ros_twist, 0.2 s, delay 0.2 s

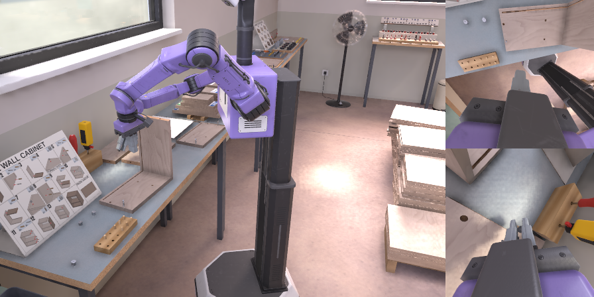R 570 -230 891, 35 41 -84, 83 27 48, 13. L 482 169 1067, -4 -16 -99, -75 -64 13, 0. Base. Camera 371 1486 1663, -15 -90 -42, -99 16 1

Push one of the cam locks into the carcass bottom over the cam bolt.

right_twist: {linear: {x: -0.115, y: -0.045, z: 0.004}, angular: {x: -0.34, y: -0.78, z: 0.84}}
right_gripper: {position: 0.000}
left_twist: {linear: {x: 0.031, y: -0.139, z: -0.245}, angular: {x: -0.02, y: -0.16, z: -0.45}}
left_gripper: {position: 0.000}
cmd_vel: {linear: {x: 0.000, y: 0.000}, angular: {z: 0.00}}
